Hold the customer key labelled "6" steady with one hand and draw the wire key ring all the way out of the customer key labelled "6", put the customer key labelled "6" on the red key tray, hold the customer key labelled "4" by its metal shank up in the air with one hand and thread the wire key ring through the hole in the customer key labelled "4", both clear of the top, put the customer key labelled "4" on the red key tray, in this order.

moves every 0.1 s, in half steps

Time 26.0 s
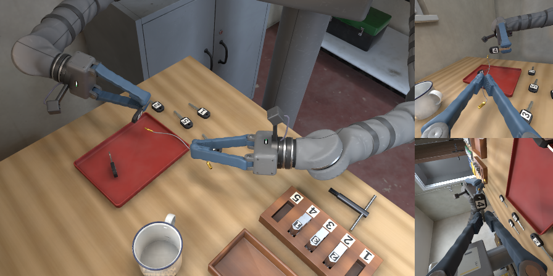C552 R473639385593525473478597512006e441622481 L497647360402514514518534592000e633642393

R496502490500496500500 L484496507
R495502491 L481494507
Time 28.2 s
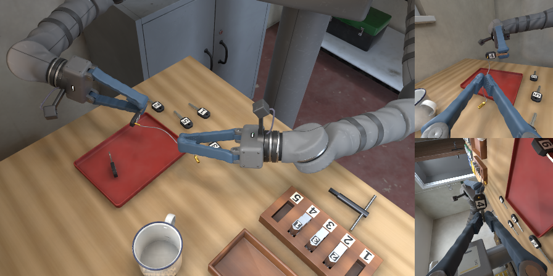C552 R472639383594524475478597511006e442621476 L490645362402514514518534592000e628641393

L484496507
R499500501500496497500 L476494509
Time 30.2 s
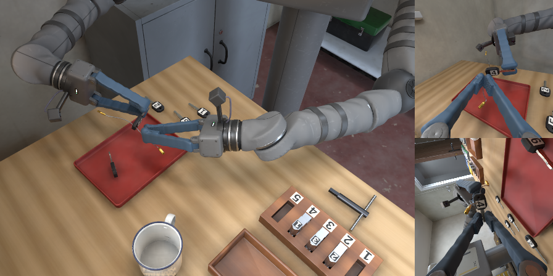C552 R472643384593526475477596514006e442623478 L472645368403518515520535592000e611635393

R509584519510506505500 L508582517491508476500
R507572516 L507570513491506479500
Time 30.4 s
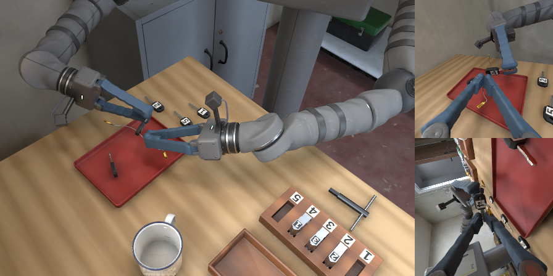C552 R473650385593528474476596517006e442626481 L472652369405525516525536590000e610635393

R504550507504502502500 L504548507492504486500
R501532504 L503530503495502491516
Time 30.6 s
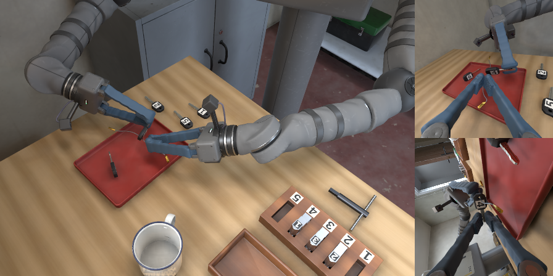C552 R474657387592529473476595519006e442627482 L473658371407532517529536589000e610634393

hold
R501508501
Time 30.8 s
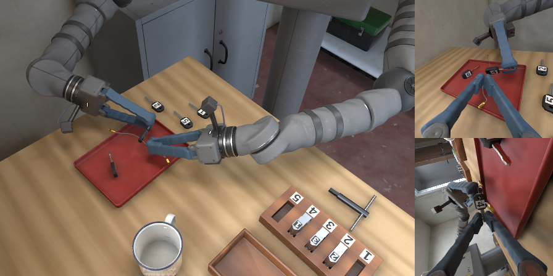C552 R474658387592529474476595519006e443628482 L473660371407533517529537588000e610634393

hold
hold
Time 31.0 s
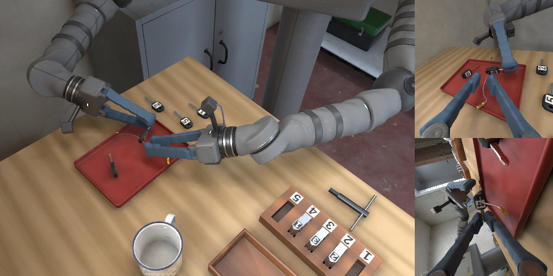C552 R474659387592529474476595520006e443628482 L473660371407534517530537588016e610634393

R500500500
R500500500501500501500 L503498500
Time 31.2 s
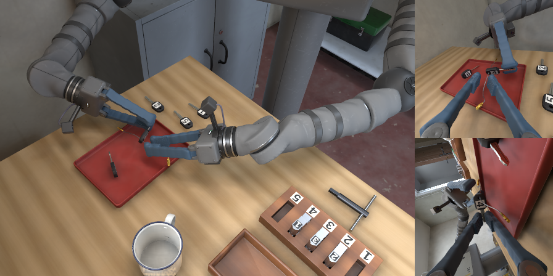C552 R474659387592529474476595520006e443628482 L473660371407534517530537588016e610634393

R501506499508502506500 L514490498
R503512497517506512500 L531478495
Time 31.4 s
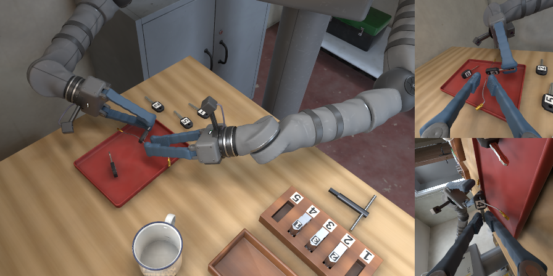C552 R474659387592529474475595520006e443628482 L473660371407534517530537588016e610634393

R503518497525508518500 L548460490
R503520497531510521500 L561444489
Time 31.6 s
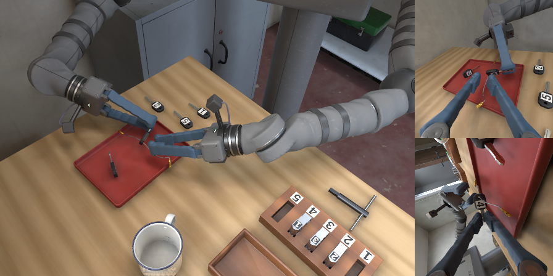C552 R474660387590535474472592527006e442627482 L477657370407534517529537588016e614633391

R503520497531510521500 L564430489
R503518497528510521500 L564426489500500500524
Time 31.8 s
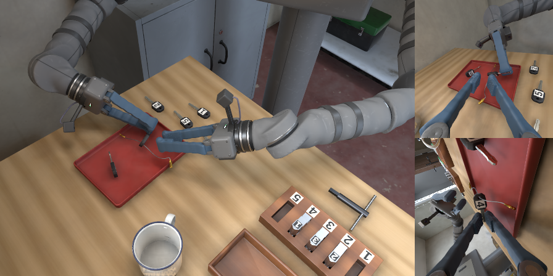C552 R474662386588541475468589533006e441625482 L480654369407534517529537588016e620631388

R503514497 L557428490
R501510499510504507511 L547442491
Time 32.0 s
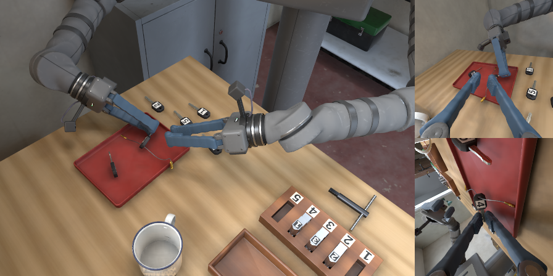C552 R475663386584548476464583542006e441624482 L486646368407534516529537588016e625628386

L531460495
R501502499501500501500 L517480498
